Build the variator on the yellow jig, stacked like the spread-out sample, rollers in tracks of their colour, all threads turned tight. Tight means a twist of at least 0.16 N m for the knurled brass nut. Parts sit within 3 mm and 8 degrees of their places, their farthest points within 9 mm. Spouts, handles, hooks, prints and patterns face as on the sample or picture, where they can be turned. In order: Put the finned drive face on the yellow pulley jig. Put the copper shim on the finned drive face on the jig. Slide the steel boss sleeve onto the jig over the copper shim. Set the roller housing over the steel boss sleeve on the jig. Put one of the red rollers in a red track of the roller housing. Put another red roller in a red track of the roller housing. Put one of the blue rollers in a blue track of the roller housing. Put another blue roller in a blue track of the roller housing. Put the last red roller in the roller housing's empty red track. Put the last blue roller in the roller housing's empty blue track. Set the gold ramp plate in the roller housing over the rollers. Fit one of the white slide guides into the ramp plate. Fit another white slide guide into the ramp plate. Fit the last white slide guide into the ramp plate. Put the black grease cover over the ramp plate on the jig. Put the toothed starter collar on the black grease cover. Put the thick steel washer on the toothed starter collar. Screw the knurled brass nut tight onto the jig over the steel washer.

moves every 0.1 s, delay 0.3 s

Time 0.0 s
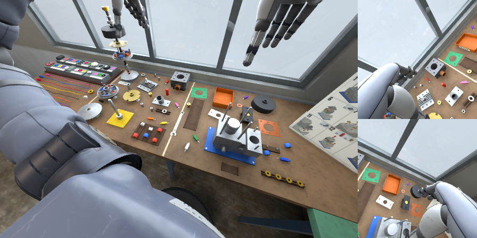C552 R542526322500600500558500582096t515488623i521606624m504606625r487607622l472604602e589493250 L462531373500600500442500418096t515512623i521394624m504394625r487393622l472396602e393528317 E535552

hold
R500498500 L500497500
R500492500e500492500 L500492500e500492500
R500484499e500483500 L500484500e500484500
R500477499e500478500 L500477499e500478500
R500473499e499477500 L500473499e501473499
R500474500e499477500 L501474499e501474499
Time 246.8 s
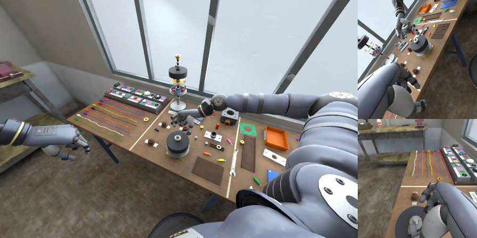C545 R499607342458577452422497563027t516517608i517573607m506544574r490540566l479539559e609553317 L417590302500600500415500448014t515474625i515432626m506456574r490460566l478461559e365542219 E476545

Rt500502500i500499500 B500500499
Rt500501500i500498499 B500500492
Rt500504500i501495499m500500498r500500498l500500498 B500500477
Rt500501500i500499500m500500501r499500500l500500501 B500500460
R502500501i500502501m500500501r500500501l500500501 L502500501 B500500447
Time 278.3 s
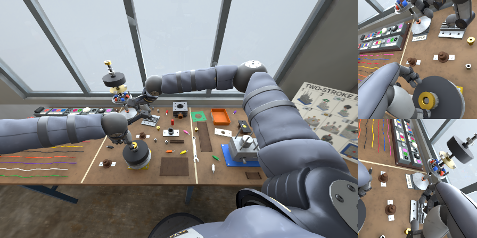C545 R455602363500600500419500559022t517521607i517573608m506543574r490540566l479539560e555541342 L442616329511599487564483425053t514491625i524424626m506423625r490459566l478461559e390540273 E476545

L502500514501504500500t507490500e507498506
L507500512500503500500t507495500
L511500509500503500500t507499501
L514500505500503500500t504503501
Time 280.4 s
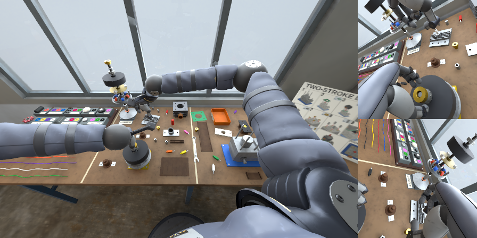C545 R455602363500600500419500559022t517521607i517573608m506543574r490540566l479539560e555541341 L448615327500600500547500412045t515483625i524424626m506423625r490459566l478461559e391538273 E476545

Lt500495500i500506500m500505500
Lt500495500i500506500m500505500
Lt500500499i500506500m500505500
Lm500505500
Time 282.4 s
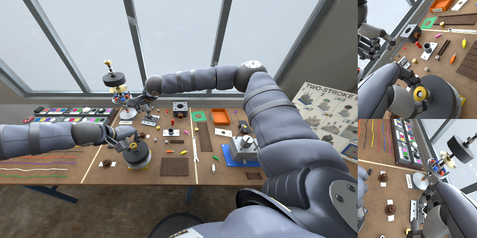C545 R455602363500600499419500559022t517521607i517573608m506543574r490540566l479539560e555541341 L448615327500600500454500411023t519475624i522436626m506439624r490459557l479459552e382531260 E476545

L502499498499507500500t495466487r500499499e507487503
L502499498499515500500
L502499498500520500500
L502499498500520500500e495510498
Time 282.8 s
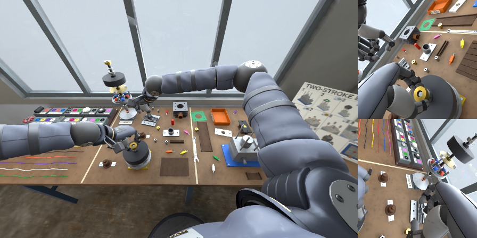C545 R455602363500600499419500559022t517521607i517573608m506543574r490540566l479539560e555541341 L448615327500600500450500413023t519475624i524436626m506438624r490458556l479458551e383528260 E476545

L501499498500514500500t494467487i497521492
hold
hold
hold
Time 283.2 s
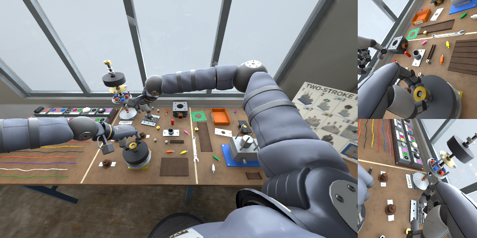C545 R455602363500600499419500559022t517521607i517573608m506543574r490540566l479539560e555541341 L448615327500600500430500428022t519475624i525436626m506439624r490457556l479458551e383529259 E476545

L502499498500512500500t493467487m499511495e490527497
L502499498500524500500e484548494
L501499497499526500500
L502499497499517500500t491467486
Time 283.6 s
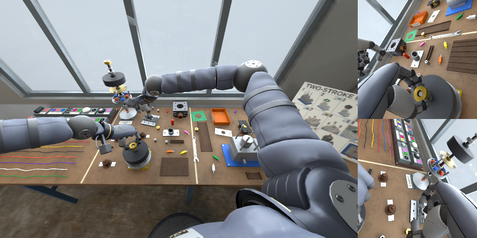C545 R455602363500600499419500559022t517521607i517573608m506543574r490540566l479539560e555541341 L448615327499600501428500430022t519475624i526437626m506439624r490457556l479458551e382529259 E476545

Lt488468486i495523491
Lt497469487m501508496
L503499495t503473489i494524490
L500499497500500500500t514479492i495520492m500509495
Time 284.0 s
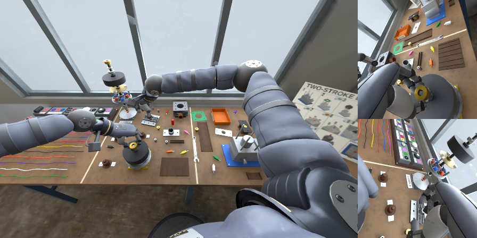C545 R455602362500600499419500559022t517521607i517573608m506543574r490540566l479539560e555541341 L448615327500600501412500452018t509471623i526435626m505442623r490457556l479458551e379544258 E476545

Li496520493
hold
L500499496
Lt514477491i496525491m499512495
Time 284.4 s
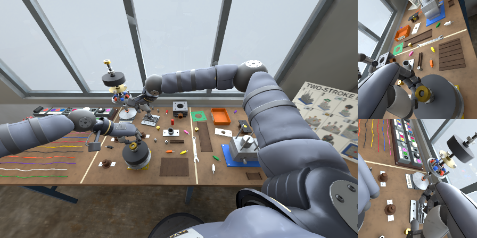C545 R455602362500600499419500559022t517521607i517573608m506543574r490540566l479539560e555541341 L448615328500600502412501452006t503462619i524437626m506444622r490457556l479458551e378544258 E476545

Lt514480494i496522493m499510496l499500500
Lt512493499i496511496m500498500r500502502l500501503
Lt508511503i495497498m501483503r500502507l501502507
Lt508518504i499490499m501481504r500501506l501502505
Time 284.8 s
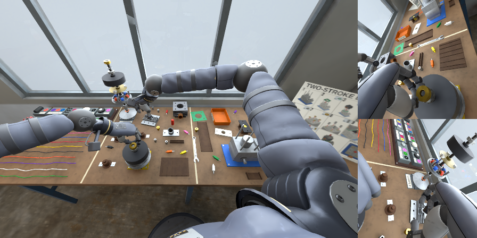C545 R455602362500600499419500559022t517521607i517573608m506543574r490540566l479539560e555541341 L448615329500600502412501452003t504460619i529438626m505448621r490457556l478458551e378544258 E476545

Lt509519504i499490499m501483503r500500503
Lt512515503i498492500m500492501r500500502l500500502
Lt506506501i499498500m500497500r500500502
Lt502500500r500500502
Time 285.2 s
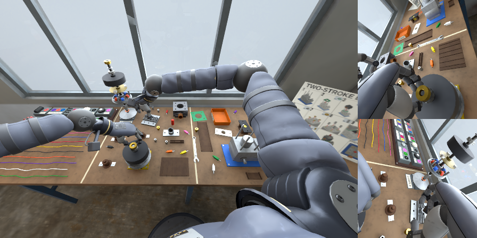C545 R455602363500600500419500559022t517521607i517573608m506543574r490540566l479539560e555541341 L448615328500600501412501452033t511477624i525428625m506429625r490459562l478461557e378544259 E476545

L500500500499496500500t498497500i500501500r500500502l500500501
L501500499499486500500r500500502e503480500
L501500498499478501500
L501499498500476500500l501500501
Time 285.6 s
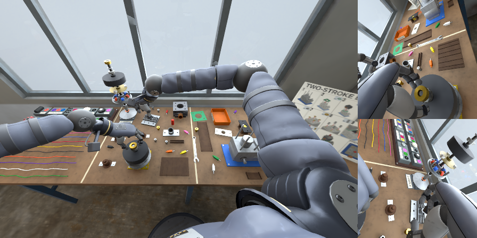C545 R455602363500600500419500559022t517521607i517573608m506543574r490540566l479539560e555541341 L448615328500600501412500452041t516482625i524426625m506426625r490459564l478461558e378544258 E476545

L502499498500483500500e509473502
L501499499500492500500
hold
hold
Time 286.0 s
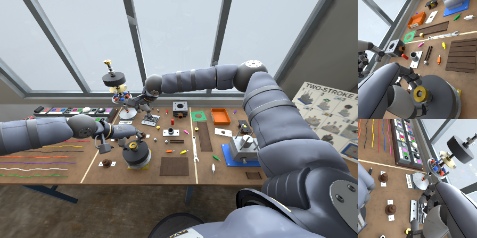C545 R455602363500600500419500559022t517521607i517573608m506543574r490540566l479539560e555541341 L449614327499600500432500427039t515480625i524426625m506426625r490459566l479461560e381531259 E476545

Lt500497500i500502500m500502500
Lt500494500i500505500m500505500
Lt500494500i500505500m500505500
Lt500494500i500505500m500505500
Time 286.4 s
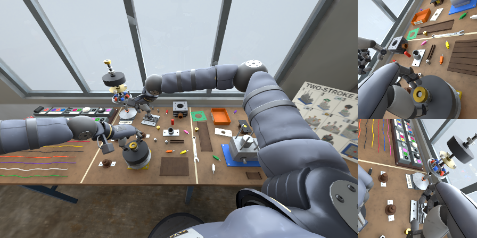C545 R455602363500600500419500559022t517521607i517573608m506543574r490540566l479539560e555541341 L449614327499600500433500426038t515480625i524427625m506427625r490459566l479461560e382530259 E476545

Lt500499499i500505500m500505500
Lt500500499i500505500m500505500
Li500501500m500502500
Lt501487497i499504498m500504498r500500499l500500499
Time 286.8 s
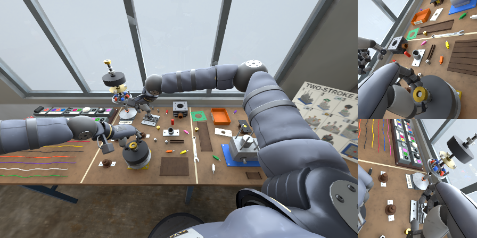C545 R455602363500600500419500559022t517521607i517573608m506543574r490540566l479539560e555541341 L449614327499600500433499426027t515476625i524433626m506433625r490459566l479461560e382530259 E476545

Lt502473493i498510497m500509496r500500497l500500497
Lt504462486i498516495m499514493
Li498516494m499515493r500500497l501500497
L501500501500508499500i498518494m500516493r500500497e494515498
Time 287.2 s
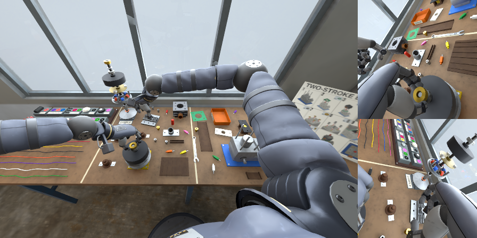C545 R455602363500600500419500559022t517521607i517573608m506543574r490540566l479539560e555541341 L449614327499600500433499426024t515474624i523435625m506435625r490459565l479461558e382530259 E476545

L501500501500518499500l501499498e487535495
L501500500500524499500t503464485i497517494r500500497l500500498e488542496
L501500499500530500500
L502500498500535500500t497465485m499513494r500499497l500500498
